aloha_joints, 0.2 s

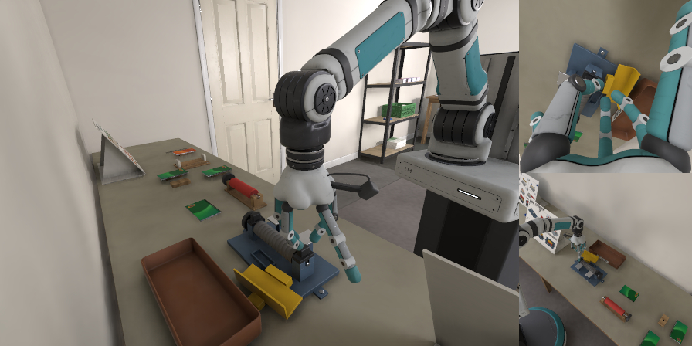R joints -18 34 84 -2 65 26, 628 175 142, -3 -5 -100, 99 -12 -3, 19, tips 0 -18 147, 113 -37 129, 10 14 147, -10 15 147, -113 -37 129. Torso joints 606. Base. Camera 794 523 421, -23 -90 -36, -96 26 -6
[-0.314, 0.585, 1.464, -0.043, 1.139, 0.456, 0.12, 0.000, -0.018, 0.147, 0.113, -0.037, 0.129, 0.010, 0.014, 0.147, -0.010, 0.015, 0.147, -0.113, -0.037, 0.129, 0.606, 0.000, 0.000, 0.000]

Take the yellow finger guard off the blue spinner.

[-0.312, 0.670, 1.365, -0.067, 1.160, 0.308, 0.11, 0.000, -0.017, 0.147, 0.113, -0.037, 0.129, 0.010, 0.014, 0.146, -0.010, 0.014, 0.147, -0.112, -0.037, 0.129, 0.606, 0.000, 0.000, 0.000]
